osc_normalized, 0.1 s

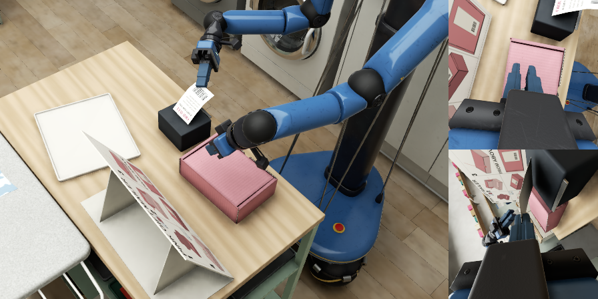R 515 -235 1008, 74 61 -28, -37 1 -93, 0. L 654 -17 1028, 3 -58 -82, -100 -6 0, 13. Base. Camera 1276 626 2072, -46 -45 -76, -75 66 7

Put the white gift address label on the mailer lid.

[0.035, 0.126, 0.047, 0.007, -0.047, 0.015, 1.00, 0.000, 0.000, 0.000, 0.000, 0.000, 0.000, 0.72, 0.000, 0.000, 0.000]
